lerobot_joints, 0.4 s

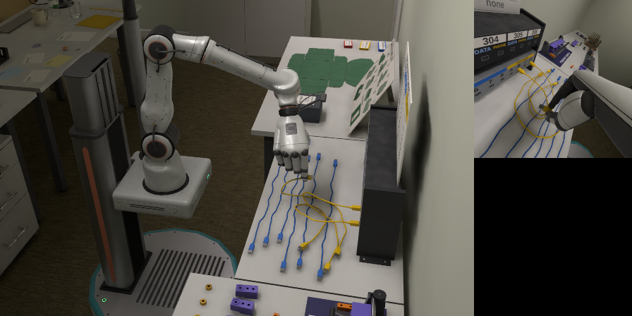R joints -6 1 113 -63 74 90, 573 -73 132, 16 3 -99, 15 -99 0, 0, tips 21 51 176, 23 80 177, 9 64 89, -15 61 80, -31 60 72. Torso joints 354. Base. Camera 720 -1508 1144, -21 81 -55, 97 23 -3
{"j1.pos": -6.4, "j2.pos": 0.6, "j3.pos": 113.4, "j4.pos": -62.6, "j5.pos": 73.8, "j6.pos": 89.6, "grip.pos": 0, "thumb_x.pos": 20.9, "thumb_y.pos": 51.4, "thumb_z.pos": 175.8, "index_x.pos": 22.9, "index_y.pos": 80.2, "index_z.pos": 176.9, "middle_x.pos": 9.3, "middle_y.pos": 63.8, "middle_z.pos": 88.7, "ring_x.pos": -14.7, "ring_y.pos": 61.3, "ring_z.pos": 79.6, "little_x.pos": -31.3, "little_y.pos": 59.8, "little_z.pos": 72.0, "t1.pos": 353.9, "forward.pos": 0.0, "left.pos": 0.0, "turn_left.pos": 0.0}

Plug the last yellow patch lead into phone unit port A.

{"j1.pos": -1.7, "j2.pos": 14.2, "j3.pos": 101.9, "j4.pos": -63.3, "j5.pos": 74.3, "j6.pos": 94.2, "grip.pos": 0, "thumb_x.pos": 23.1, "thumb_y.pos": 68.3, "thumb_z.pos": 170.4, "index_x.pos": 25.9, "index_y.pos": 64.7, "index_z.pos": 171.4, "middle_x.pos": 9.1, "middle_y.pos": 63.5, "middle_z.pos": 89.0, "ring_x.pos": -15.0, "ring_y.pos": 61.7, "ring_z.pos": 79.4, "little_x.pos": -30.5, "little_y.pos": 59.4, "little_z.pos": 72.3, "t1.pos": 353.9, "forward.pos": 0.2, "left.pos": 0.0, "turn_left.pos": 0.0}
